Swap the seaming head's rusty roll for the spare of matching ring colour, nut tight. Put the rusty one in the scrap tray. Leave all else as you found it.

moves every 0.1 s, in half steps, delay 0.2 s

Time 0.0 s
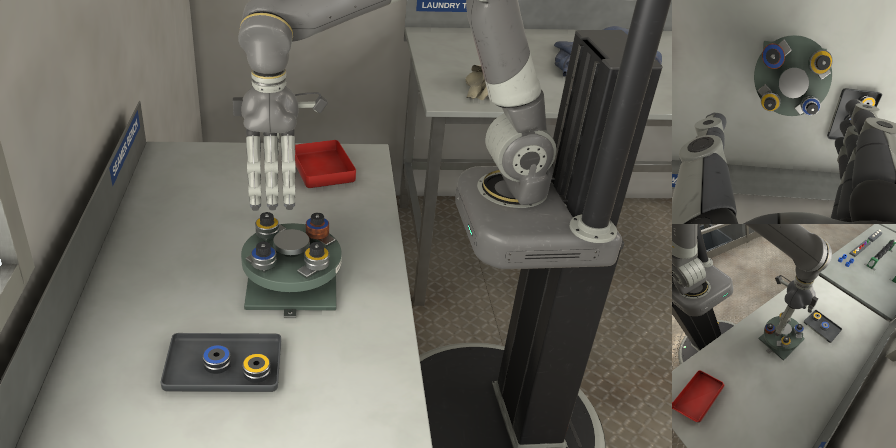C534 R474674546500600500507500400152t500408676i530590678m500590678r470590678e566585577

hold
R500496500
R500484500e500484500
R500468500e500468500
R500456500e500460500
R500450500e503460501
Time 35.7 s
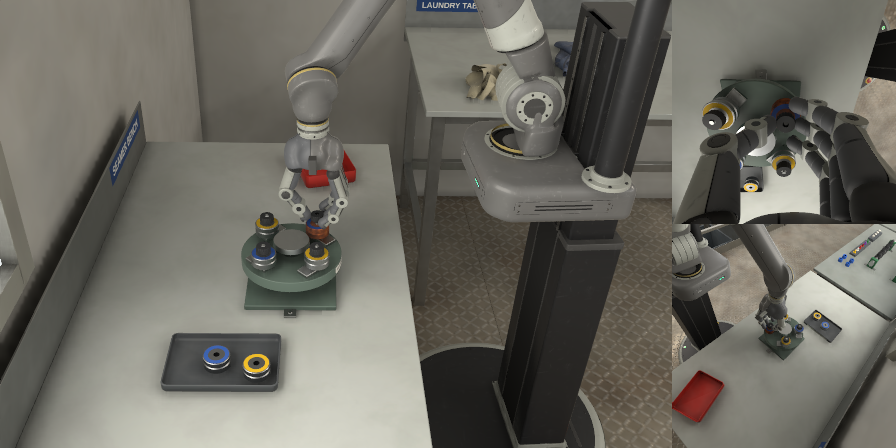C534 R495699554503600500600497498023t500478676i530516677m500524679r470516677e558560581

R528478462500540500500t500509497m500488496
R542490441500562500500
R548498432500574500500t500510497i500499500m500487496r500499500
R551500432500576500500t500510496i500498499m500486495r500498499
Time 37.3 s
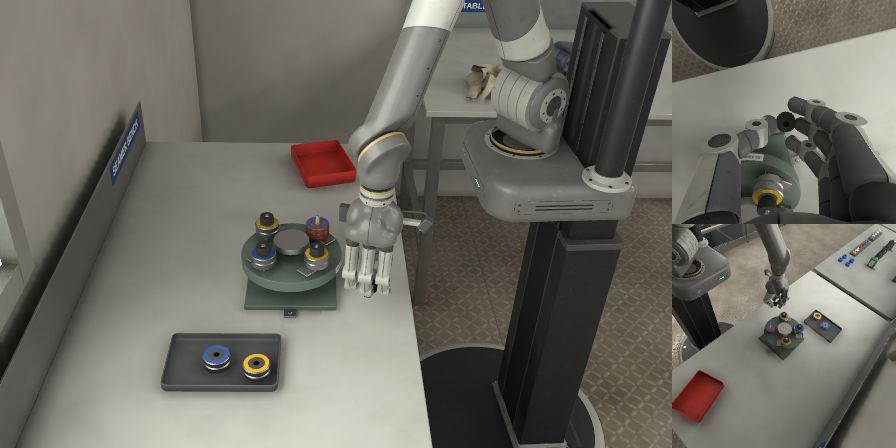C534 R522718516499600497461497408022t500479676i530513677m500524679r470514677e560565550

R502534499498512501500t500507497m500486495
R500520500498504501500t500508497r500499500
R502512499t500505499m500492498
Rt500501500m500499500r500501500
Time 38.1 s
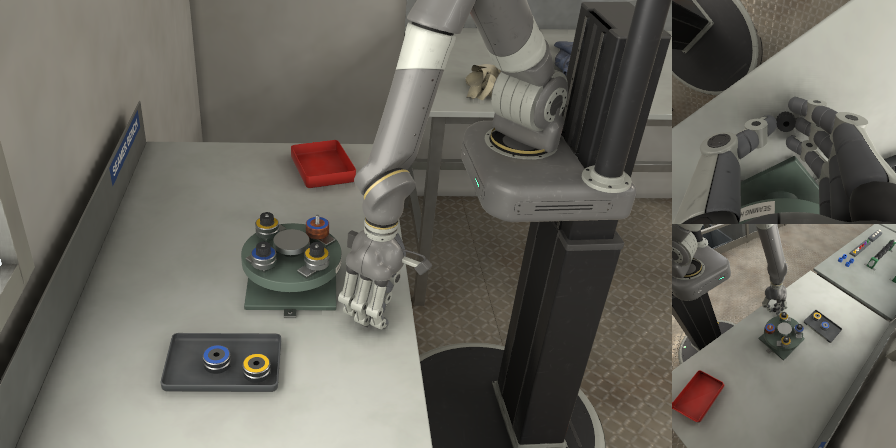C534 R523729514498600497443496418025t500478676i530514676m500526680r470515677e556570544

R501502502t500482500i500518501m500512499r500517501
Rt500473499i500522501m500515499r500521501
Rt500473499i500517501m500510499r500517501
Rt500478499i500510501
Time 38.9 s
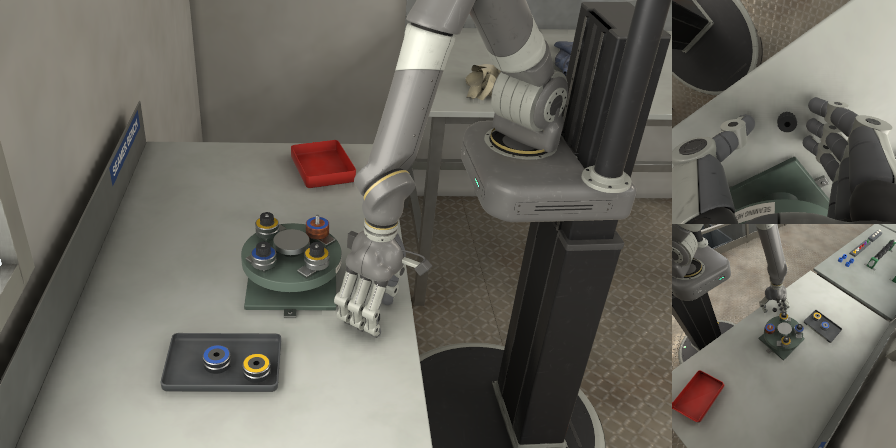C534 R523730514498600497443496418073t500445674i530541678m500542678r470541678e556570544

R494430509500476500500t500510501
R490408514500458500500t500509501
R486396519498442501500
R480400528498434501500
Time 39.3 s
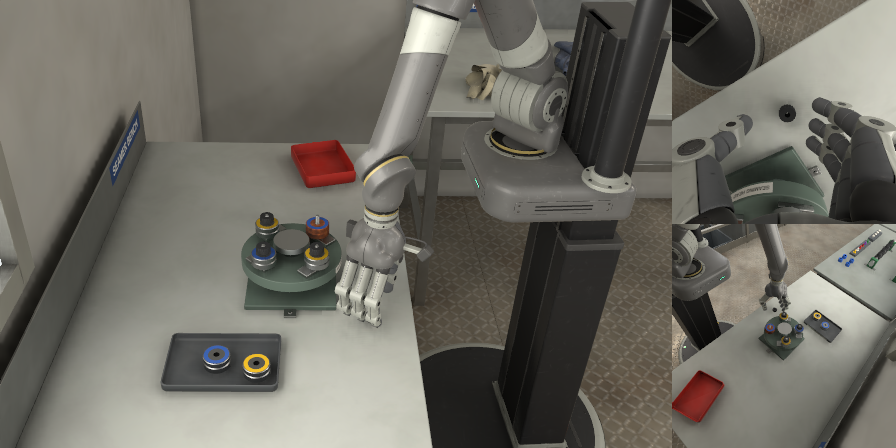C534 R523718515498600497455496411073t500448675i530545678m500545678r470545678e563563554

R472420538500432500500
R465440545499432498500
R455466556499432498500
R449488568500436500500
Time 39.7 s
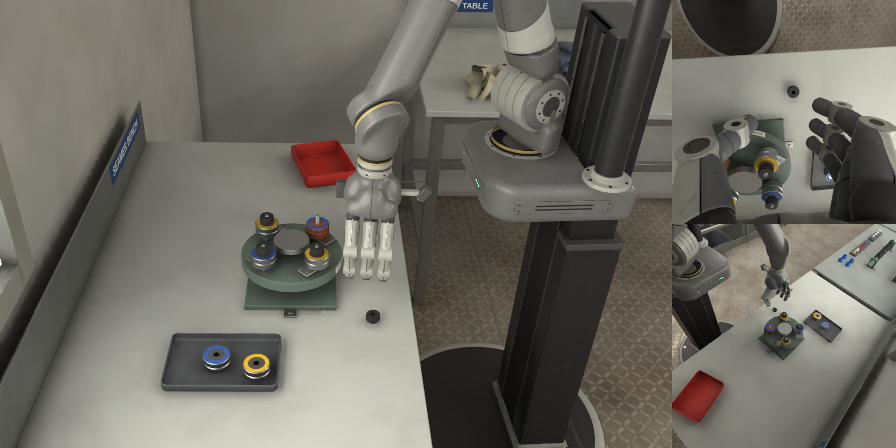C534 R518698522499600495503495400070t500452675i530545678m500545678r470545678e571556569

R446498574500436500500
R444500575501434497500
R444502575501432497500
R446508574500428500500e464512522
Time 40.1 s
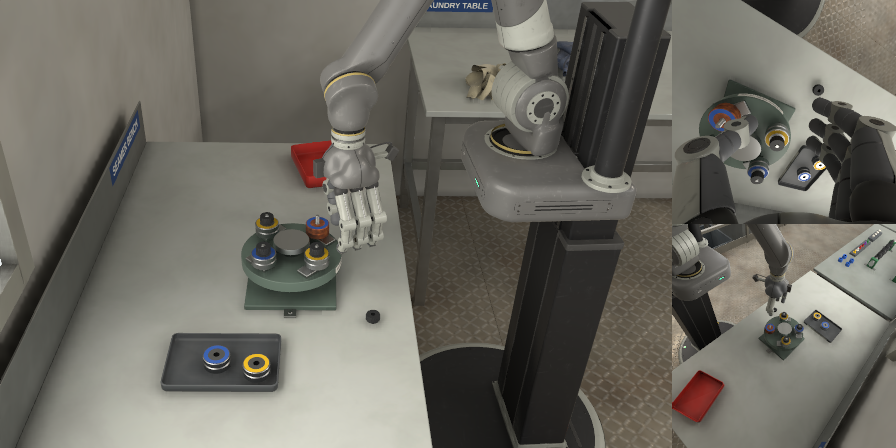C534 R507695537503600494551493414070t500452675i530545678m500545678r470545678e566557575

R452516565500426500500e462516518
R467532544500430500500
R479544523500442500500
R491544508500464500500
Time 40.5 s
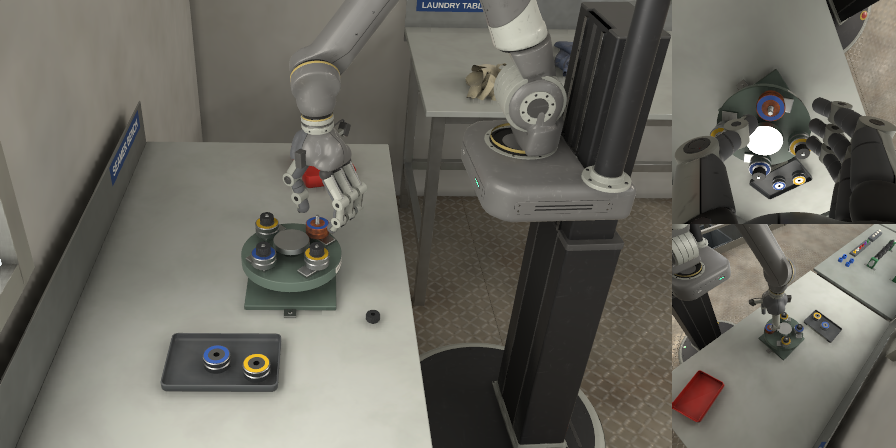C534 R496698553507600496588492454070t500452675i530545678m500545678r470545678e557561580

R494536502501482502500
R497524499501492502500
R497512499
R498504501
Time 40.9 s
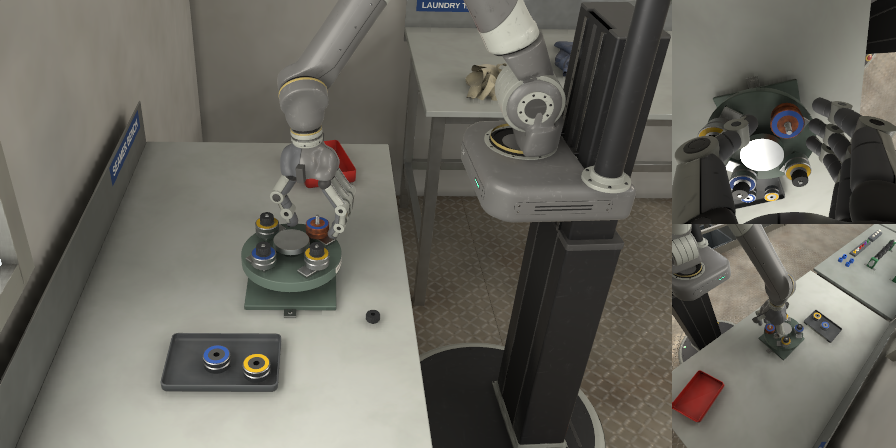C534 R494707555508600498597492477070t500452675i530545678m500545678r470545678e550565580

Rt500507500i500493500m500493500r500494500
Rt500512500i500488500m500488500r500488500
Rt500512500i500488500m500488500r500488500
Rt500512500i500488500m500501500r500488500
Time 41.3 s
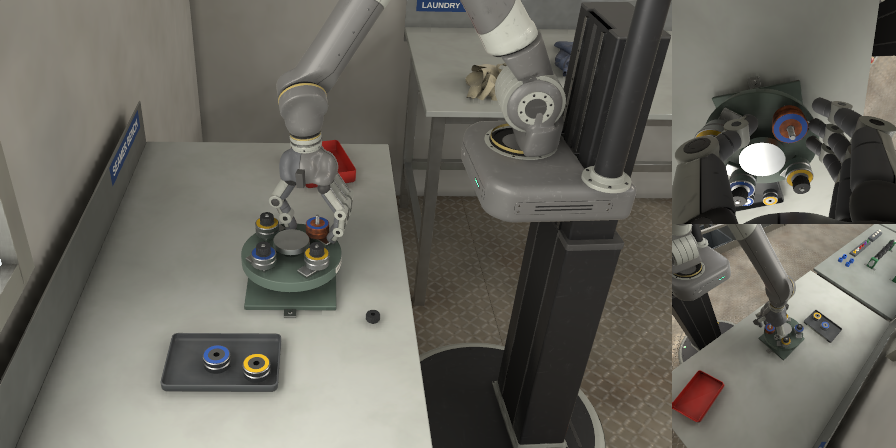C534 R494708555508600498597492477064t500454676i530542678m500542678r470543678e549565580

Rt500511500i500488500r500489500
Rt500511500i500495500r500490500
R500500500t500504500i500495500r500496500
Rt500504500i500497500r500497500
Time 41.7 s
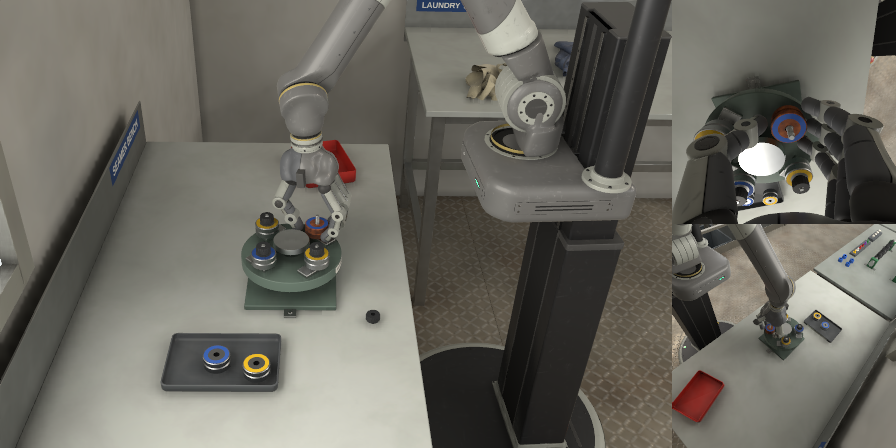C534 R494708555508600498597492477049t500468676i530527678m500541678r470528678e549565580

Rt500510497i500493498m500493499r500495499
Rt500524490i500487495m500485497r500488496
Rt500535482i500481493m500477495r500482493
Rt500533483i500485494m500477494
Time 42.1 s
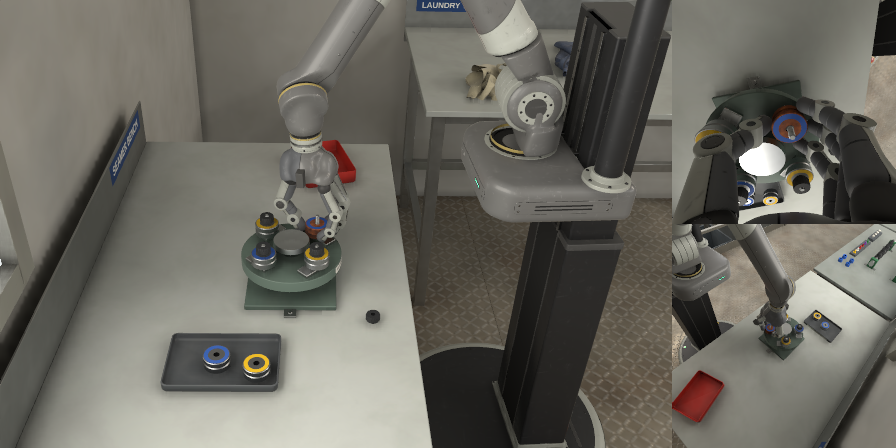C534 R494708555508600498597492477043t500474675i530522677m500540678r470522677e549565580

Rt500533484i500486496m500474494r500487496
Rt500532485i500487496
hold
Rt500531486i500488496m500475494r500488496
Rt500530486m500476494r500489496
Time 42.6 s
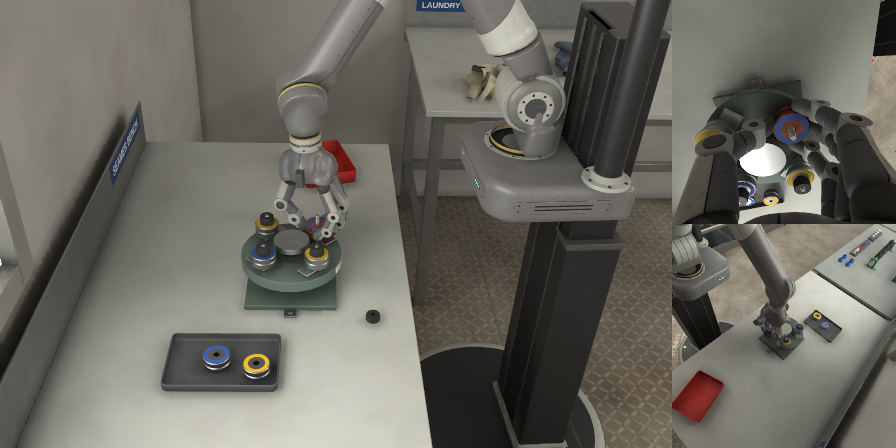C534 R493708555507600498597492477040t500477674i530518676m500540678r470518676e549565580

R502496499t500528487i500489496r500490496
R502492499i500490497m500477495r500491497
R502484499t500527488
R502470499
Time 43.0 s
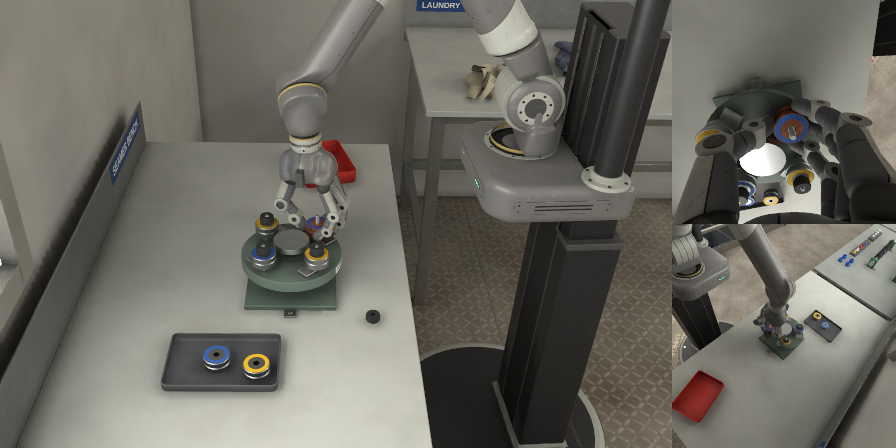C534 R493708555508600498597492477040t500476674i530518676m500540678r470518676e549565580

R503458501t500526489i500490497m500478495
R503452505500502500500i500491497r500491497
R502452518500506500500
R502460547500512500500
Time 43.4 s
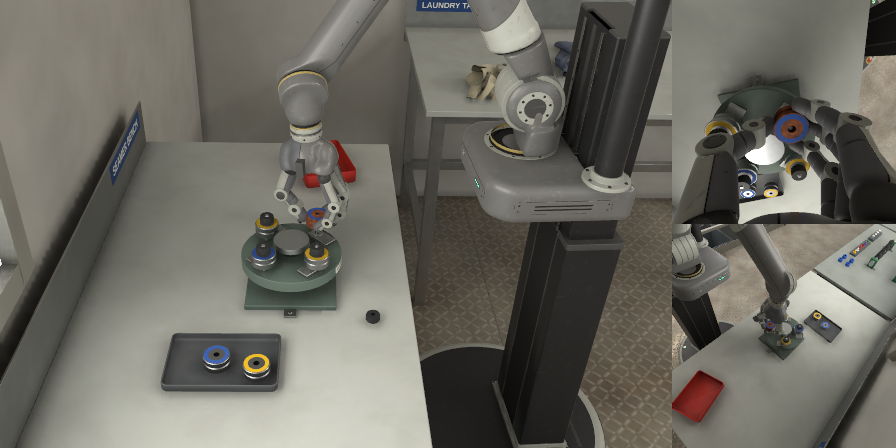C534 R494700555507600498597493477041t500476674i530518677m500540678r470518676e555562581

R504474582499520498500t500524490r500492497
R503484606499528498500
R505496619502534499500t500523490i500492497m500479495
R505506624502536499500r500493497
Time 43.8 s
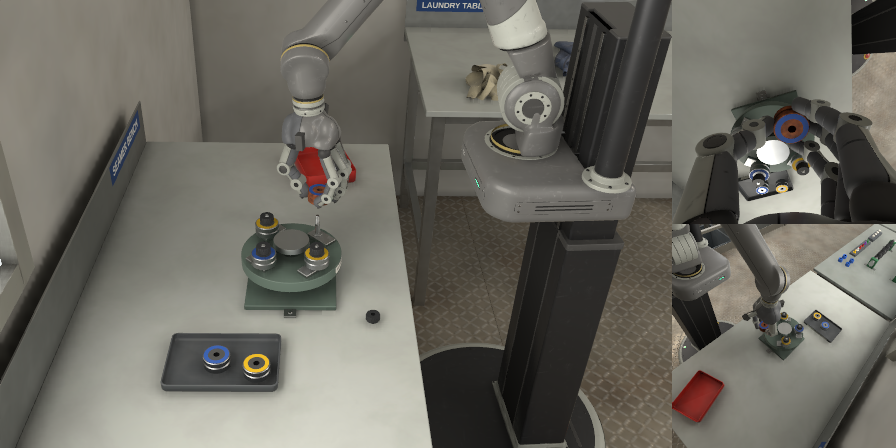C534 R494693571507600496592492463041t500476674i530518677m500540678r470518676e562559586

R503514620500536500500
R504524618500534500500
R506530614502534499500
R505532612502534499500
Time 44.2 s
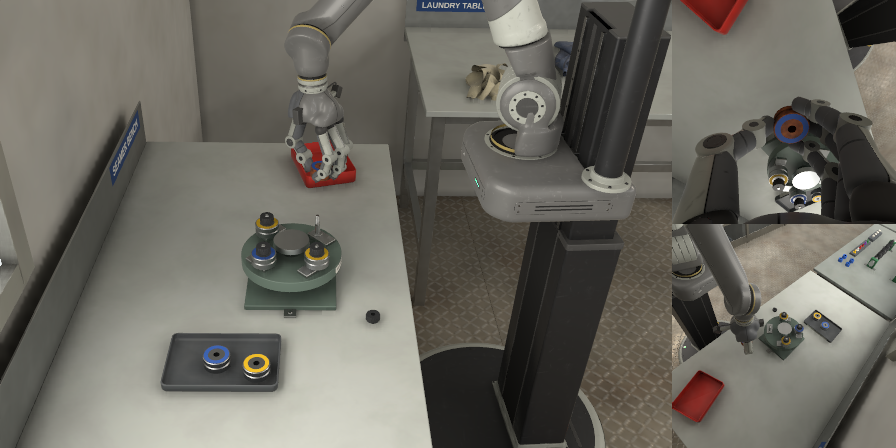C534 R495697598506600494579492439041t500476674i530518677m500540678r470518676e562559593

R503532613500534500500
R505534612500536500500e470520539
R505532612503536501500
R504532610503534501500
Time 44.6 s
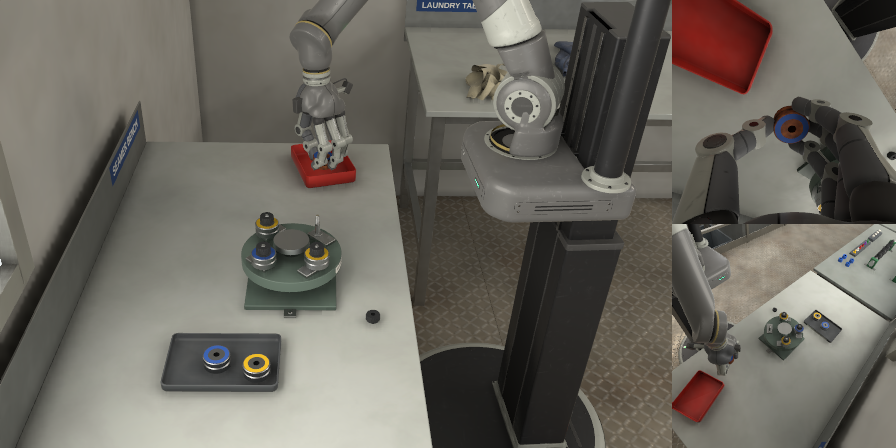C534 R497705623505600492559491420041t500476674i530518677m500540678r470518676e556564603

R505532609501534502500
R506530607500532500500e487532564
R505526590500528500500e491530559
R503518563503520501500
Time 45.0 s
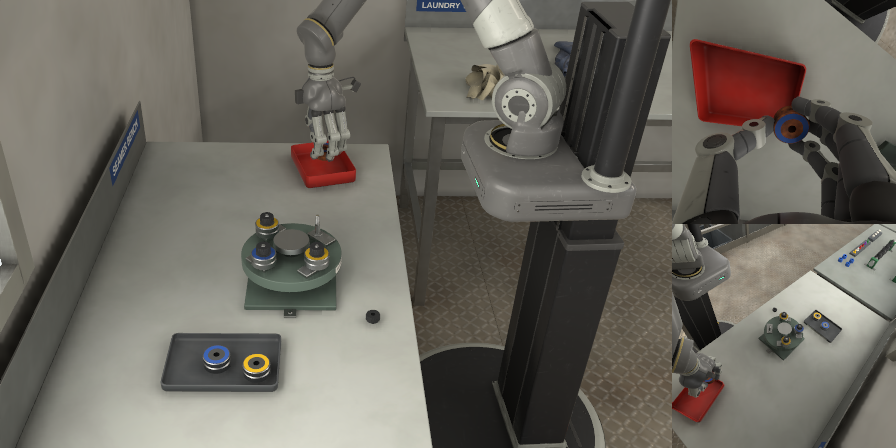C534 R498712647503600492536491407041t500476674i530518677m500540678r470518676e551571615

R502508535503510501500
R499500513
R499498503
hold
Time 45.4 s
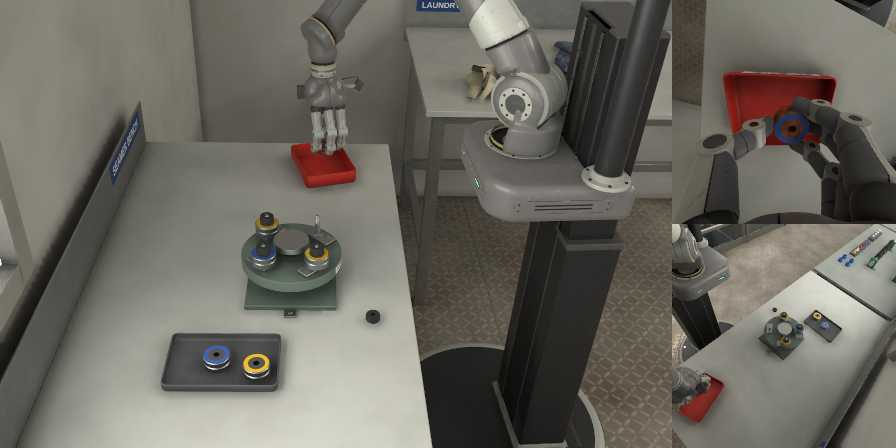C534 R498715657502600492527492404041t500476674i530518677m500540678r470518676e549574621

hold
hold
R500506500
R499518503499500498500
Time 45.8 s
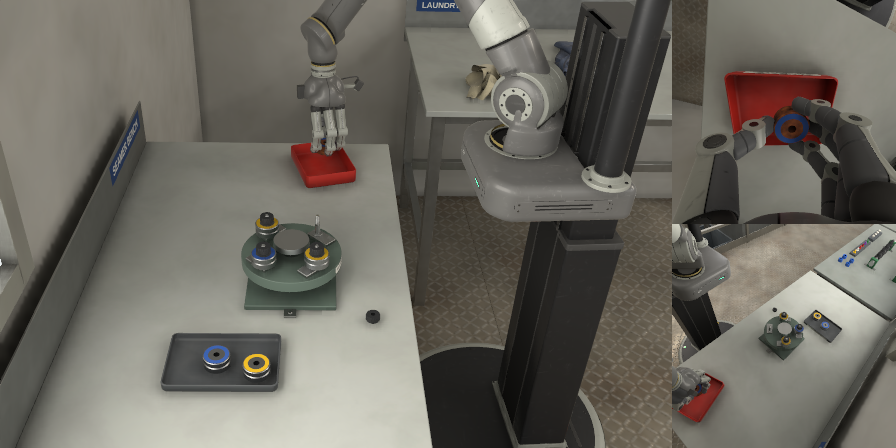C534 R498715657502600492527492404041t500476674i530518677m500540678r470518676e549574620

R498534504
R498546504498500497500e483530528
R497544502e488530532
R498534501
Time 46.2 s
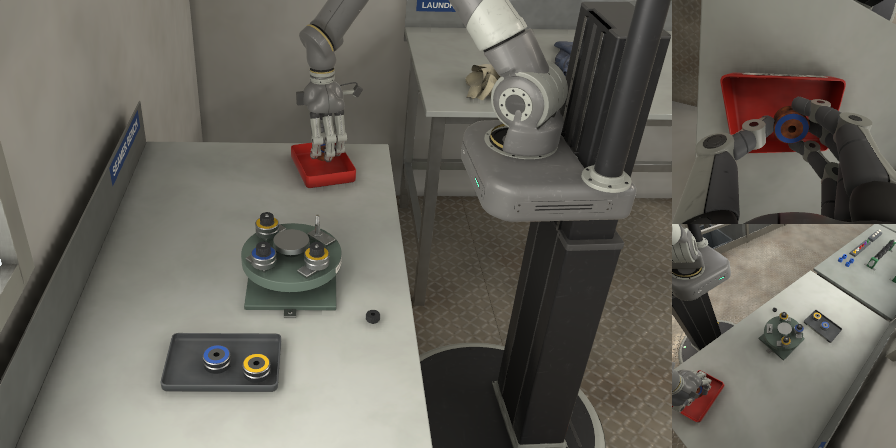C534 R498723657504600491527490404041t500476674i530518677m500540678r470518676e546579624

R500520500500500500500
R499510498t500518493i500494498m500483496r500495498
R500504500t500506498i500498499m500494499r500498499
R500504500t500499500i500501500m500501500r500501500
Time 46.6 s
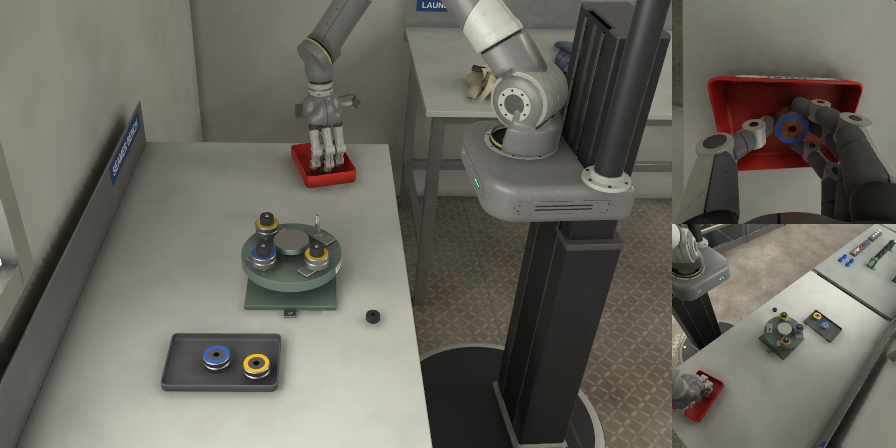C534 R498728658505599491527490404041t500477674i530519677m500541678r470518676e544582628

Rt500498500i500502500m500502500r500502500
Rt500496500i500503500m500502500r500503500
Rt500494501i500503500m500503500r500503500
Rt500481502i500519500m500511500r500518501
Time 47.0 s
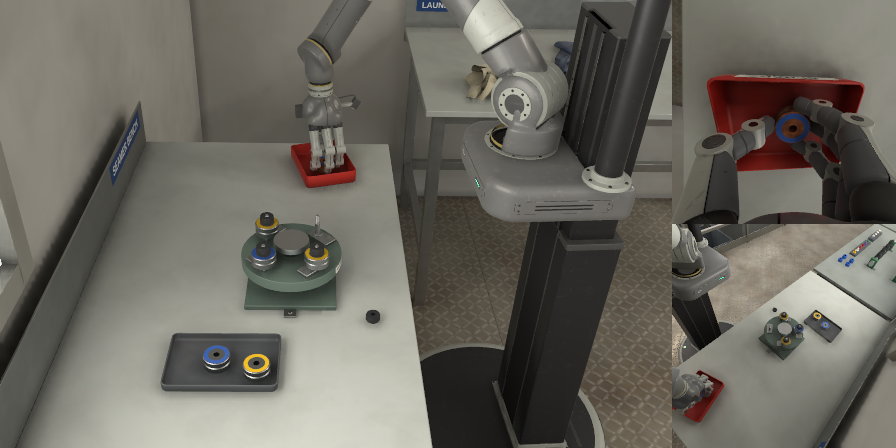C534 R498729658504600491527491404045t500476673i530522677m500544678r470521677e544582628

Rt500473502i500526500m500514500r500526501
Rt500471502i500524500m500509500r500524501
Rt500474501i500509500m500501499r500510500
Rt500479500i500499500m500495499r500500501
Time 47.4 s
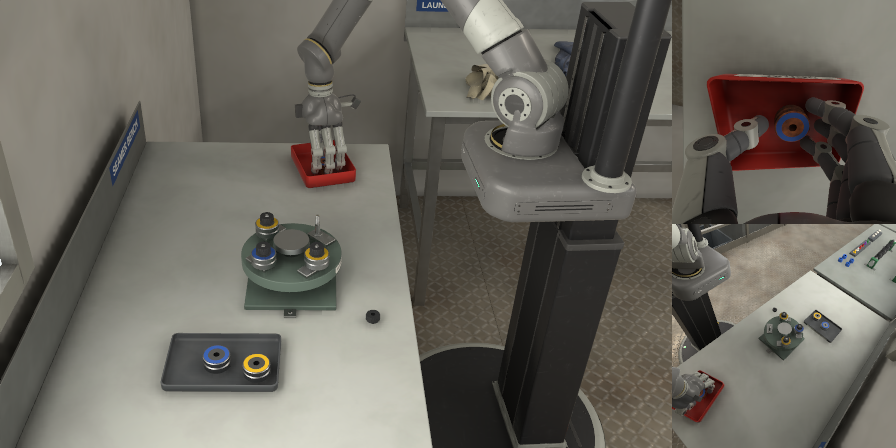C534 R497728657504600491527491404073t500460674i530545678m500556678r470544678e544582627

Rt500484501m500494500r500497501
R502506499t500490501m500493500r500497500
R503502498t500494501m500493500
R502496496t500498501m500493500
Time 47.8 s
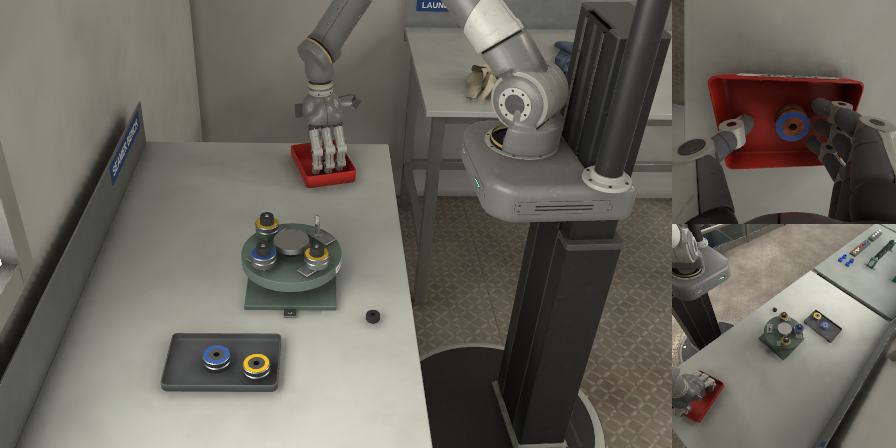C534 R497728657504600492527491404082t500444675i530544678m500550678r470544679e544582627

R503480493t500502501
R502458492t500508501
R497444478t500506500i500498500m500497500r500498500
R489440454t500511500
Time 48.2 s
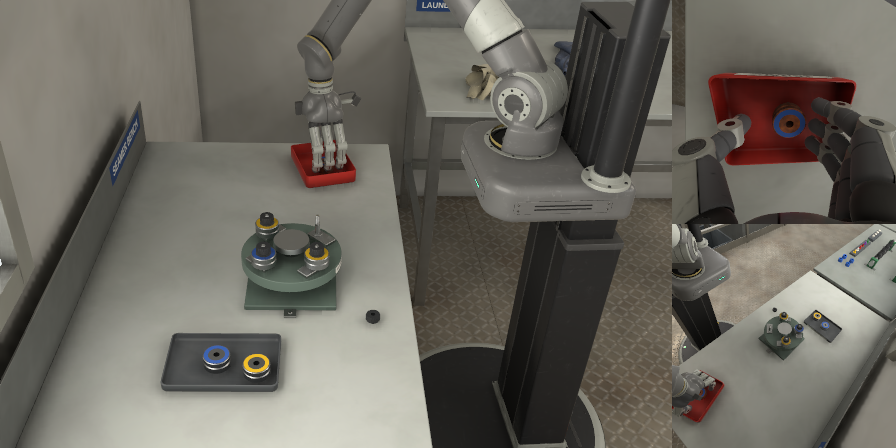C534 R498723656504600491527490404076t500444676i530544678m500544678r470543678e547579625

R480444427500504500500t500507499i500495500m500495500r500495500
R475454401502506499500t500502500i500499500m500499500r500499500
R473458386502506499500t500502500m500499500
R470460383500506500500t500516498i500493499m500493499r500494499
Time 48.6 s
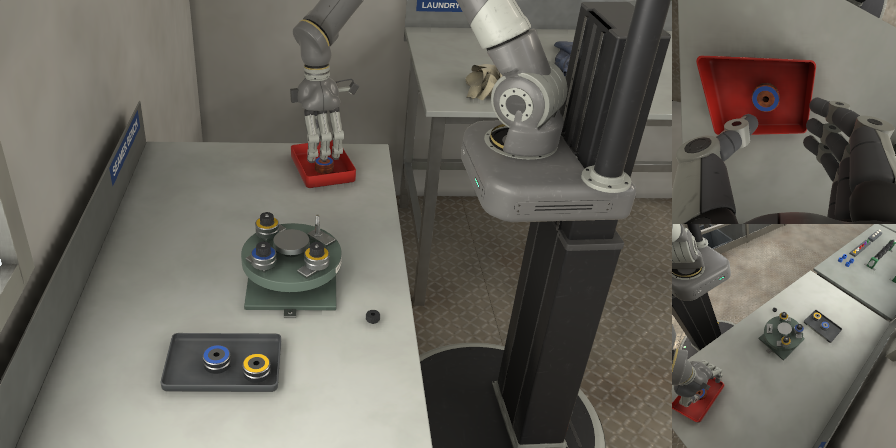C534 R494711641504600492525491404064t500452676i530541678m500540678r470540678e551570614

R470460383500506500500t500503500i500501500m500501500r500501500
R470462383500504500500t500501500
R469462381501504502500i500504501
R470460383501506502500
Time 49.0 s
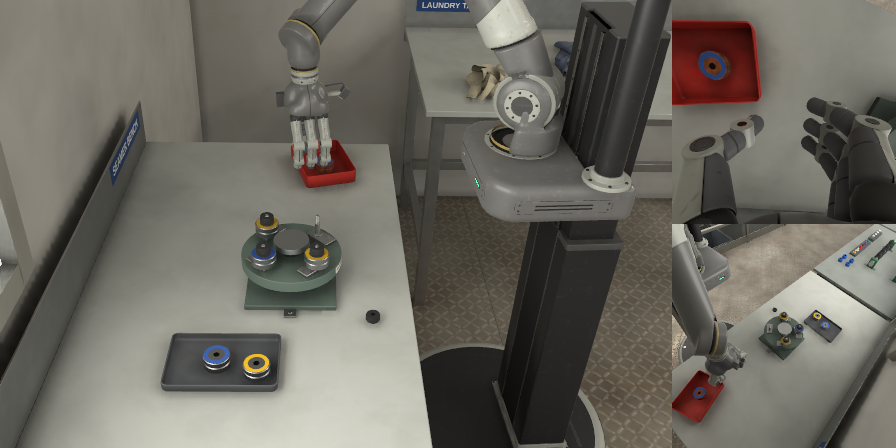C534 R487702615503600493521492403058t500458676i530540678m500539678r470540678e553565601

R470464383500506500500
R469470381500504500500
R468480380500504500500
R470490378501506502500
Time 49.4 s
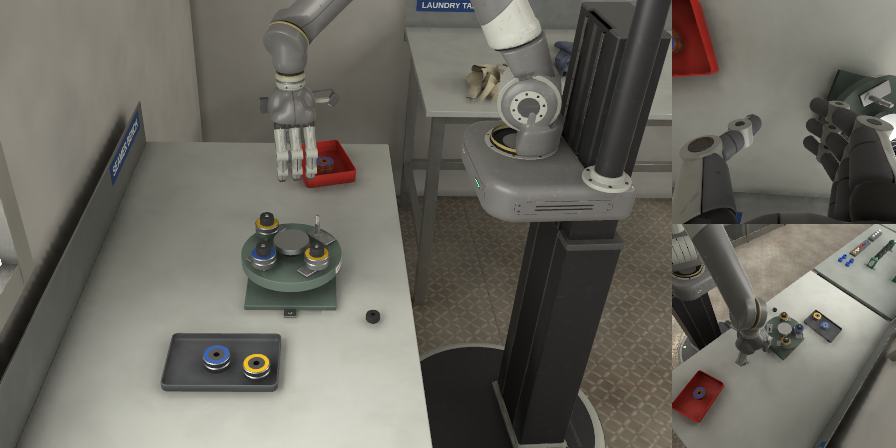C534 R480694588502600494517494402061t500457676i530542678m500541678r470541678e555562590

R469498377501506502500
R469500377500506500500
R469500377500506500500e471520445
R469500377501504502500e471522442
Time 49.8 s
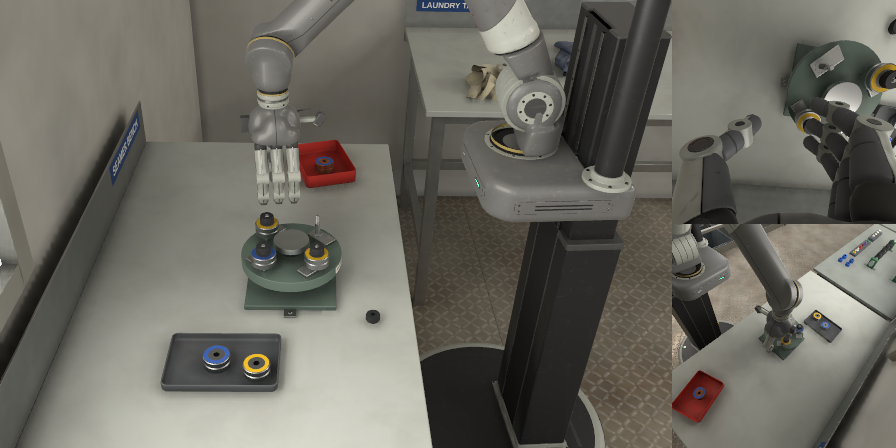C534 R473693561502600495512495401061t500457676i530542678m500541678r470541678e549565580

R469500377501504502500
R468500380501506502500
R469500377501506502500
R470498376501504502500
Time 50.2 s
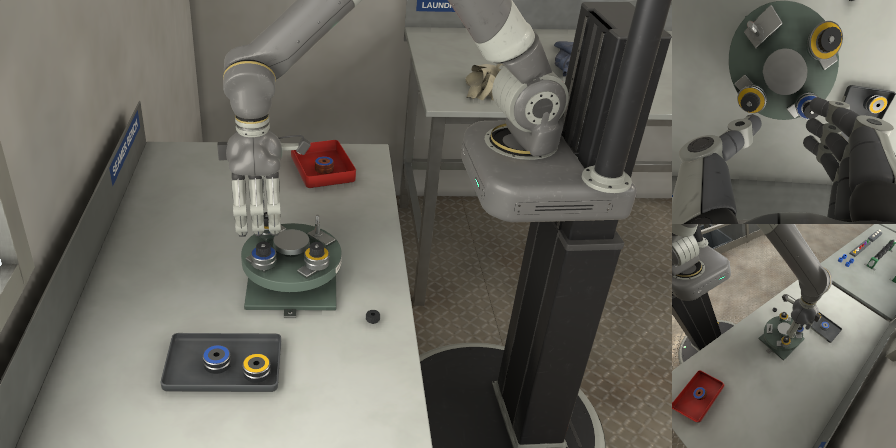C534 R465693534501600497508497400061t500457676i530542678m500541678r470541678e542571567

R470504378501504502500
R471518387501506502500
R473536398501506502500
R476560410499506503500
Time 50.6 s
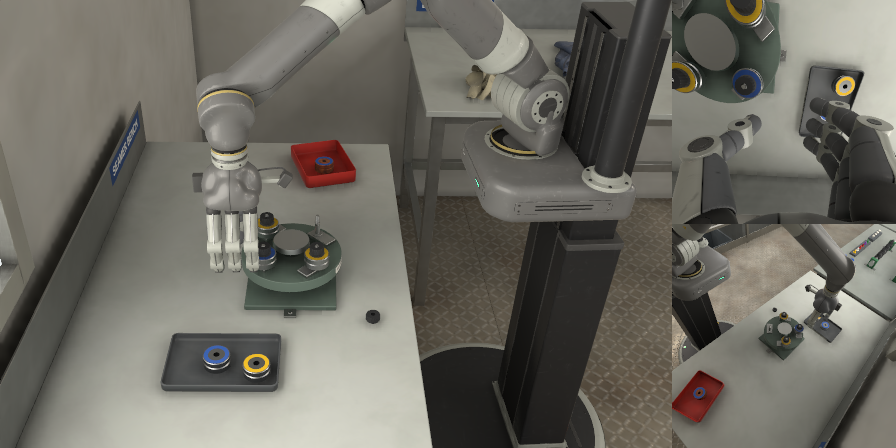C534 R459694507501600499504499400061t500457676i530542678m500541678r470541678e534582553

R479576421499504503500
R480580429501504502500
R484570443501504502500
R491550461
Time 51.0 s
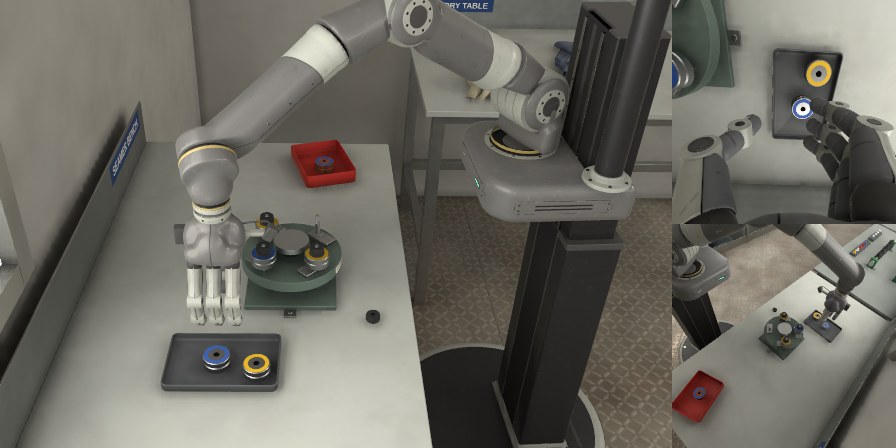C534 R454709488501600500500500400061t500457676i530542678m500541678r470541678e527599540

R494528480497502502500
R496510493
hold
hold
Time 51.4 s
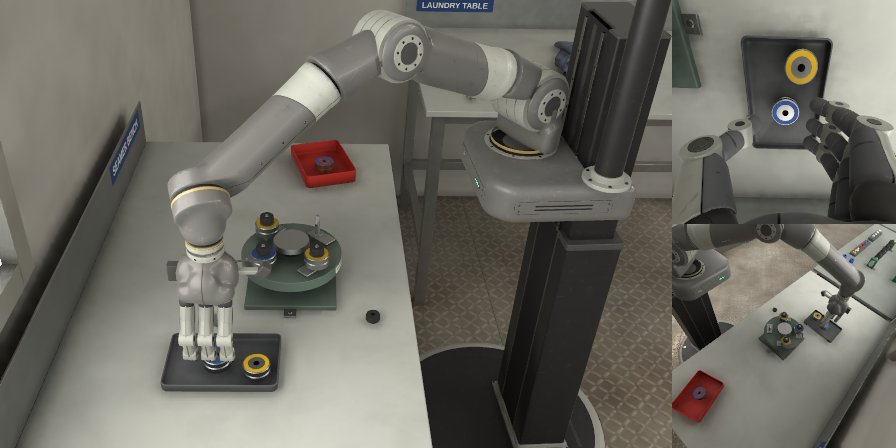C534 R452717482500600500498500400061t500457676i530542678m500541678r470541678e525607536

hold
hold
R501508502
R501516502
R501528502
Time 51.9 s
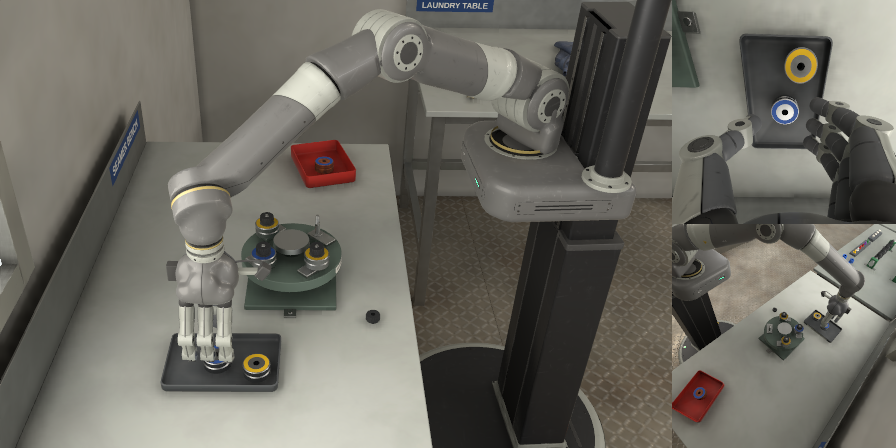C534 R452717482500600499498499400061t500457676i530542678m500541678r470541678e524607536

R501536502
R501538502
R500534500
R500522500
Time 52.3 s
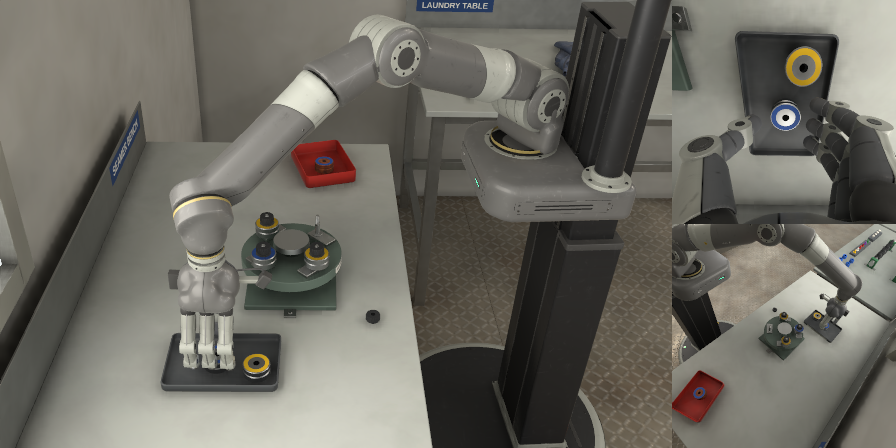C534 R452724483500600500498500400061t500457676i530542678m500541678r470541678e523611535

R502514499
hold
R500502500
Rt500504500i500496500m500496500r500496500
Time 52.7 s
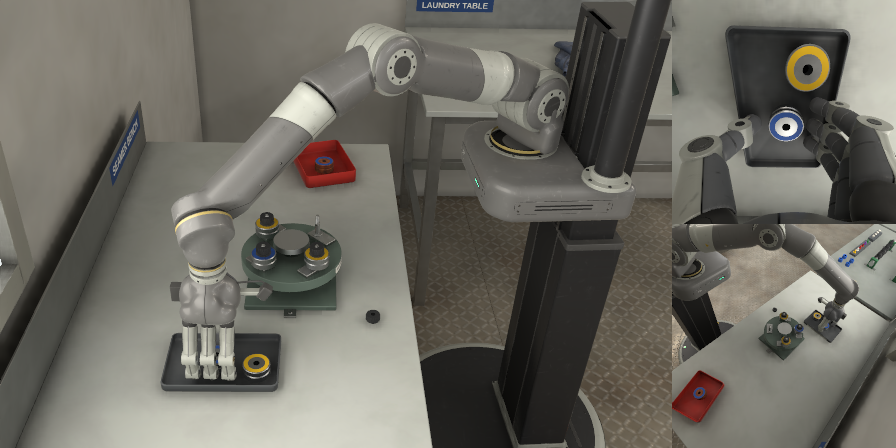C534 R452728482500600500498500400061t500457676i530542678m500541678r470541678e522613535

Rt500512500i500488500m500488500r500488500
Ri500488500m500488500r500488500
Rt500512500i500488500m500488500r500488500
Rt500502500i500499500m500499500r500499500
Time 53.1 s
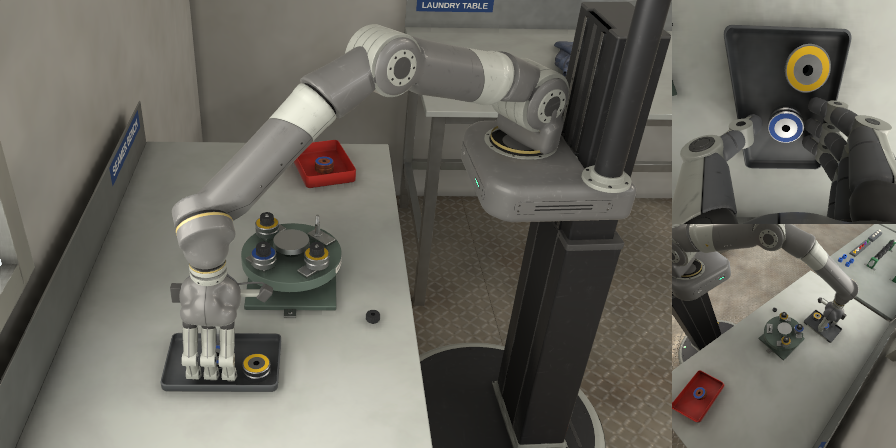C534 R452729482500600499498499400049t500462676i530535678m500535678r470534678e522613535

Rt500516495i500494498m500492497r500495498
Rt500530488i500488496m500484495r500488496
Rt500536483i500483494m500478493r500483494
Rt500531486m500474493r500488496
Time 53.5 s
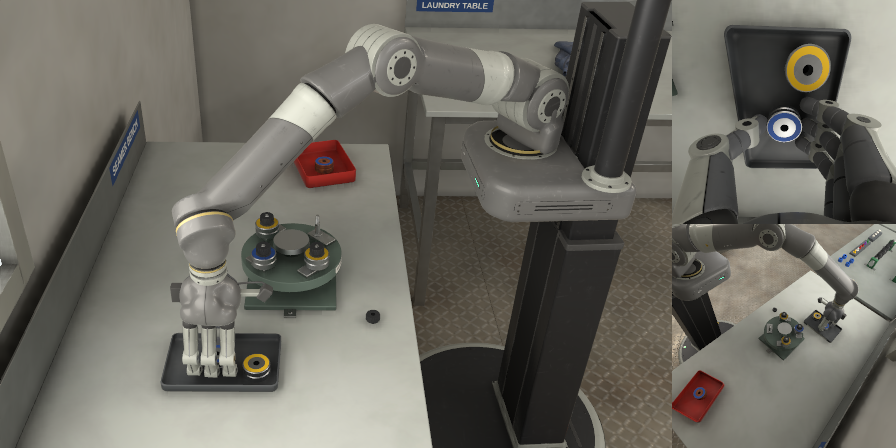C534 R452729483500600499498499400042t500469675i530527677m500534678r470527677e522613535

Rt500531486i500488496m500462488r500489497
Rt500529487i500489497r500491498
Rm500461488
Rr500492497
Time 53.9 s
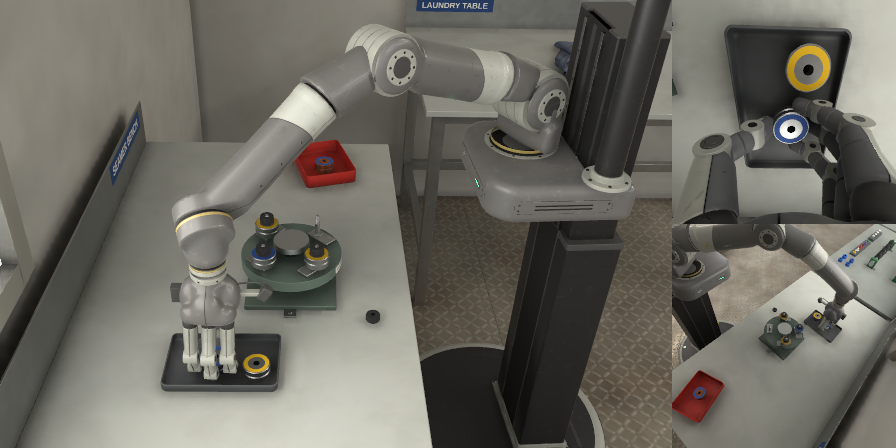C534 R452728483500600499498499400040t500476673i530518675m500539679r470517674e522612535

R500498500
R500494500
R501484502
R502464503500498500500
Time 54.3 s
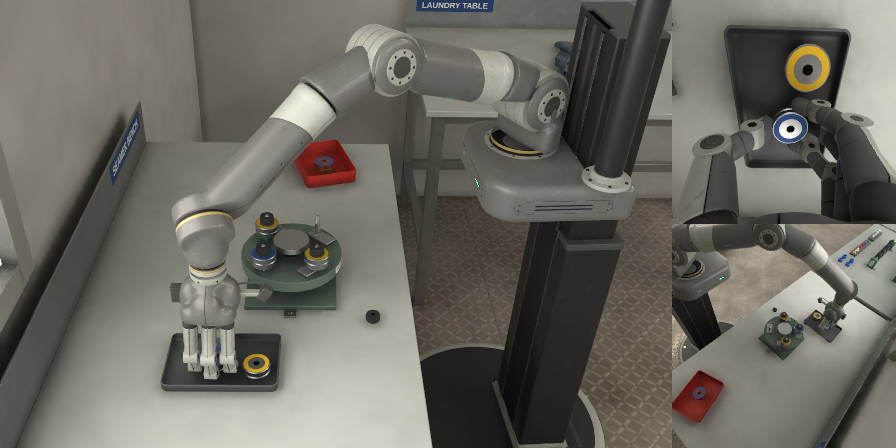C534 R452728482500600499498499400040t500475673i530518675m500538679r470516675e522612535

R504444509500494500500
R513422523500484500500
R521408539500472500500
R530400557497460499500
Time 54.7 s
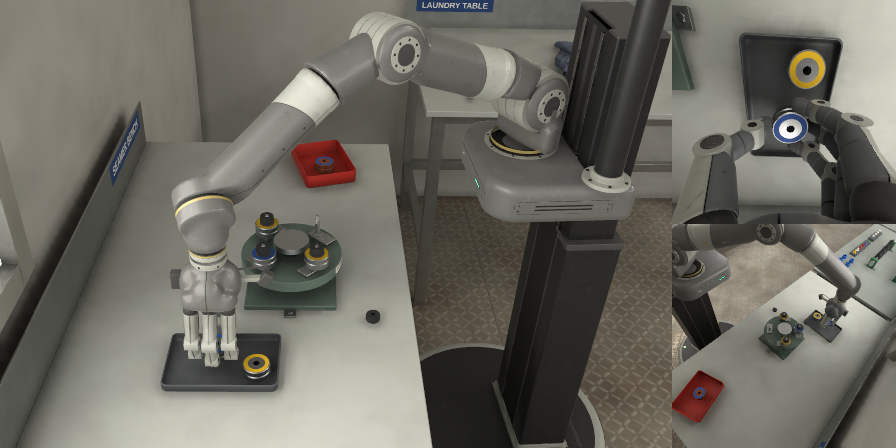C534 R454717485500600499504499400040t500475673i530518675m500538679r470516675e525604538

R538400568497452499500
R542412578499450498500
R548428583498448497500
R552450593498448497500e545432568
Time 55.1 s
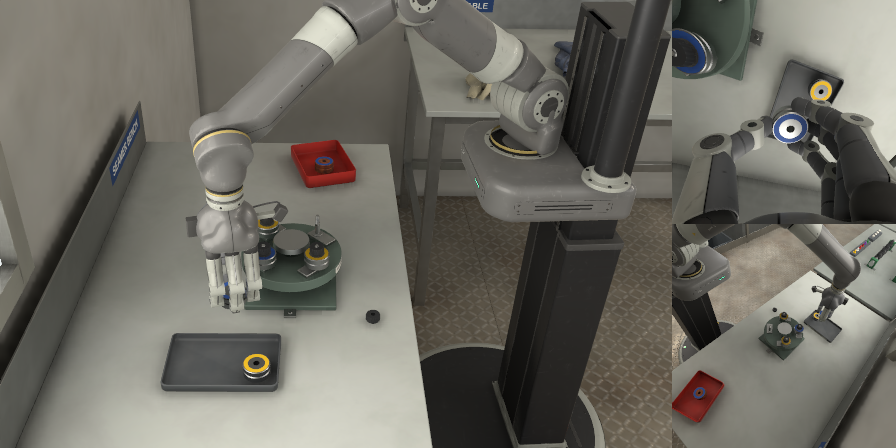C534 R462696499500600497538498407040t500475673i530518675m500538679r470516675e533583553

R556468602499450496500
R560480604499448496500
R561482606499448496500
R559482607499450496500
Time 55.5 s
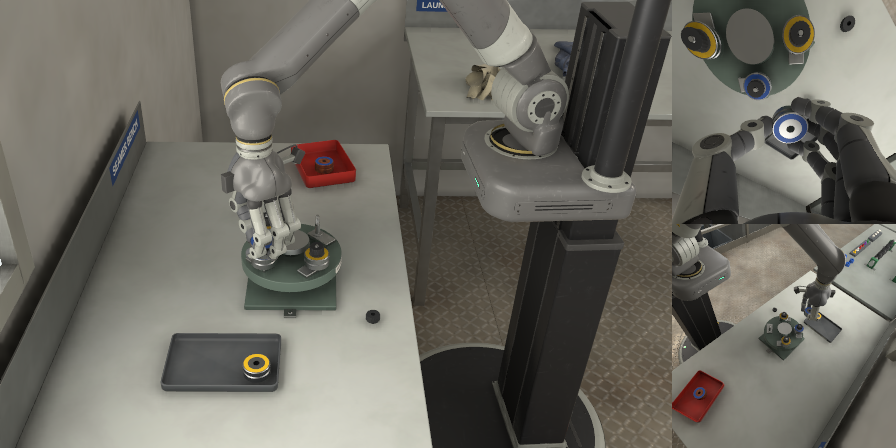C534 R474689520502600496571496429040t500475673i530518675m500538679r470516675e544569568

R560482604499450496500t500529488m500461487
R556484599499450496500
R552484593499454496500
R539488570501466497500
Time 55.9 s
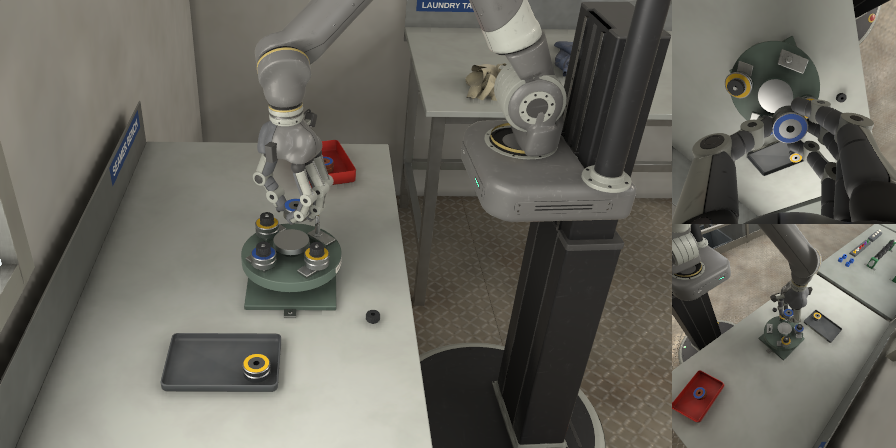C534 R487685543505600497592494462040t500475674i530517675m500538679r470516675e557560580

R526492543501480497500
R512496518501490497500
hold
hold
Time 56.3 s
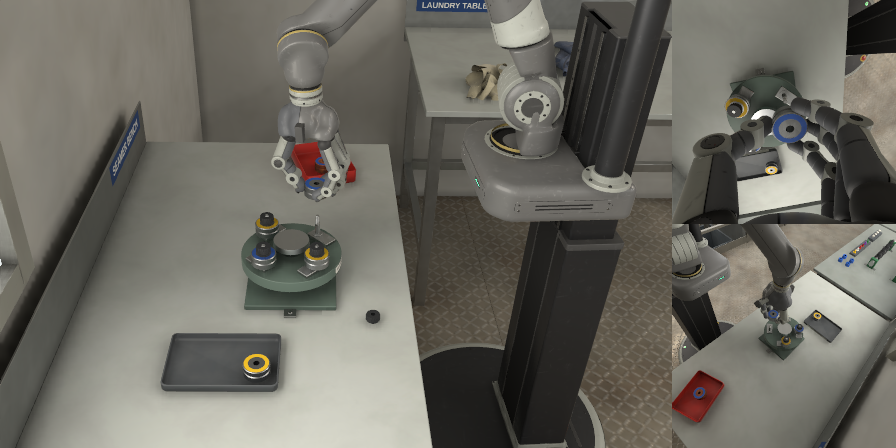C534 R493683553507600497598493479040t500475674i530517675m500538679r470516675e565557583

hold
hold
R498498501502500499500
hold
R500498500
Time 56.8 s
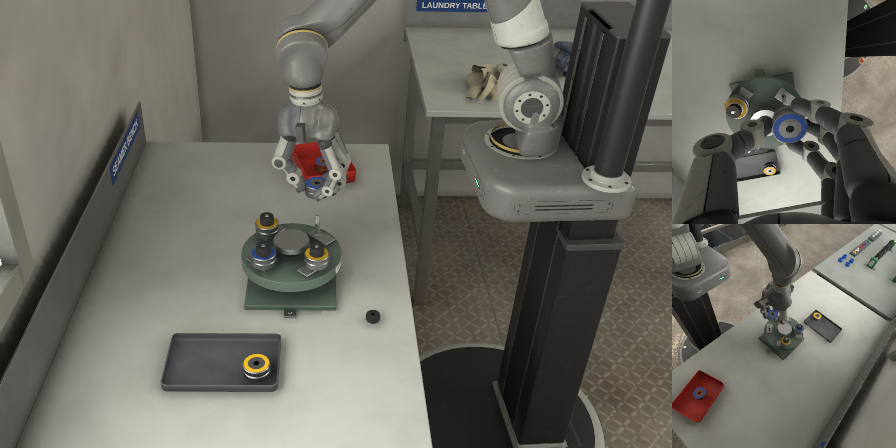C534 R493683553507600498597492479040t500475674i530517675m500538679r470516675e564558583

hold
hold
R501508502
R501522504
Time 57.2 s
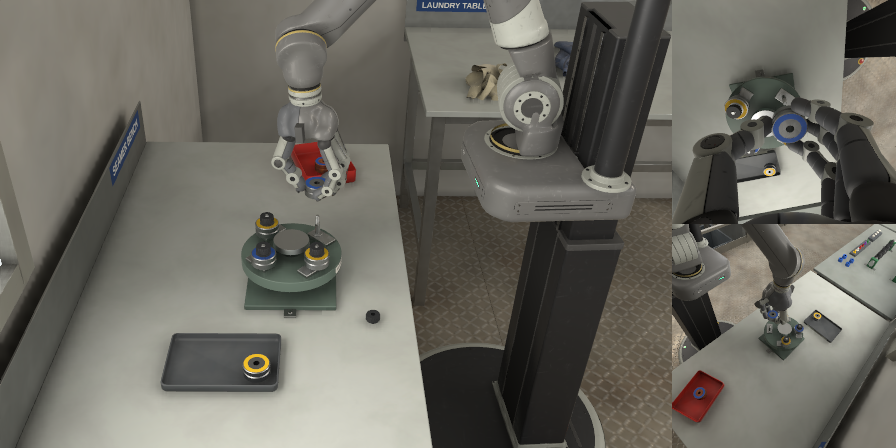C534 R493683553508600498597492479040t500475674i530517675m500538679r470516675e564558583

R501540504
R503552505
R503552505
R502542503
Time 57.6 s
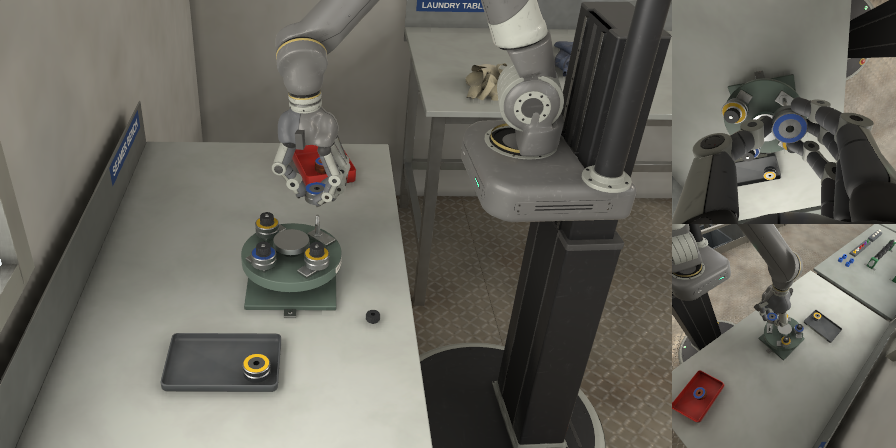C534 R494690554508600499597492479040t500475674i530517675m500538679r470516675e559560583

R501532502
R500528500
R500526500
R500526500t500529488i500492497m500461486
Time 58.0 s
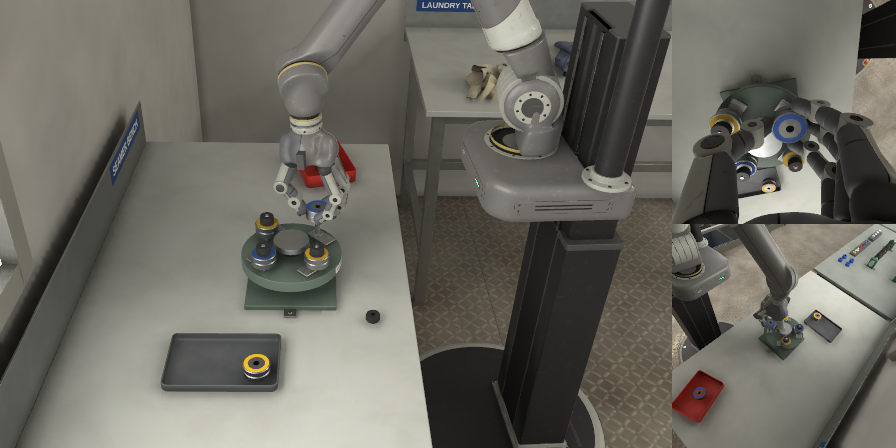C534 R494700555508600499597492479040t500475674i530517675m500538679r470516675e553562584

R500522500
R500520500
R500516500
R500512500t500522492i500494498m500472492r500495498
